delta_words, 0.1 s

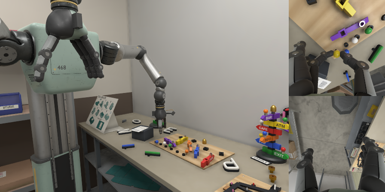R -183 -1 471, 0 100 0, 63 0 78, 126, tips 0 -75 145, 23 74 147, 0 74 147, -23 74 147. L 93 394 1201, 0 100 1, -16 1 -99, 13, tips 0 16 144, 23 -85 142, 0 -15 146, -23 -84 143. Base. Camera 485, -1 13 99, 100 4 0

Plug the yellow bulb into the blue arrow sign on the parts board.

R right 1 L right 38 up 15 near 19 tipaway 1 ccw 10 tipleft 1 close 13t500486494i500505503m500524489r500496498 B500500500
